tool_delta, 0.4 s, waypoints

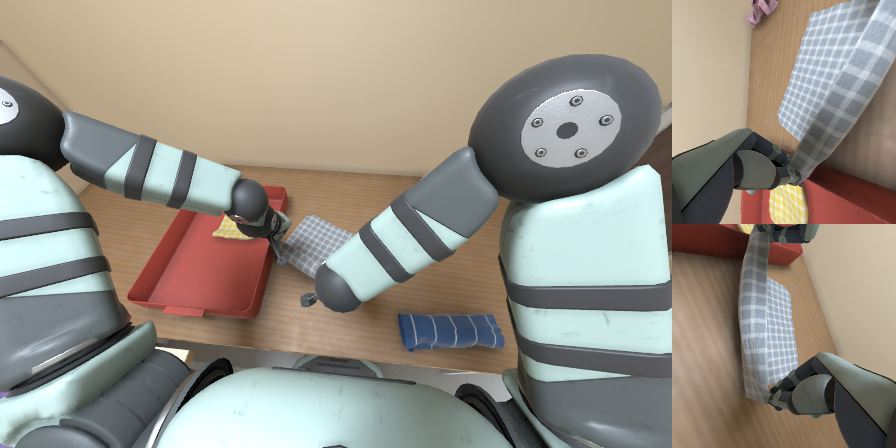R 48 521 183, 24 94 -23, 0 23 97, 0, tips 13 37 105, 16 45 106, 4 35 103, -8 36 47. L -167 519 312, -44 90 -2, -49 -26 -83, 0, tips 14 -35 106, 20 -45 106, 5 -38 105, -8 -36 47. Base. Head 5 55. Camera 638, 0 82 57, 100 0 0

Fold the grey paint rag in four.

R492510492t502522490i500486494m499495496r500499501 L496489491500500500501t502476490i496516493m499510494r500500500 B500500500
